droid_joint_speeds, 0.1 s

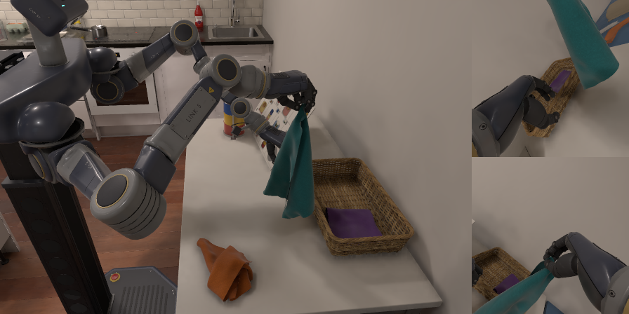R joints 45 99 -62 90 61 -58 37, 638 -147 1274, 53 14 -83, 81 22 55, 0, tips 17 45 122, 24 55 124, 5 53 124, -11 43 56, -22 42 51. L joints 13 112 -139 76 165 3 -32, 655 13 992, 28 -19 -94, -76 56 -34, 33, tips 15 -23 124, 24 -71 126, 6 -71 126, -10 -40 66, -22 -39 60. Torso joints 590. Base. Camera 419 -841 1604, 7 83 -55, 100 -8 0

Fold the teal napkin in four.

[0.00, 0.00, 0.00, 0.00, 0.00, 0.00, 0.00, 1.00, 0.000, 0.000, 0.000, 0.000, 0.000, 0.000, 0.000, 0.000, 0.000, 0.000, 0.000, 0.000, 0.000, 0.000, 0.000, 0.00, 0.00, 0.00, 0.00, 0.00, 0.00, 0.00, 0.65, 0.000, 0.000, 0.000, 0.000, 0.000, 0.000, 0.000, 0.000, 0.000, 0.000, 0.000, 0.000, 0.000, 0.000, 0.000, 0.000, 0.000, 0.000, 0.00]
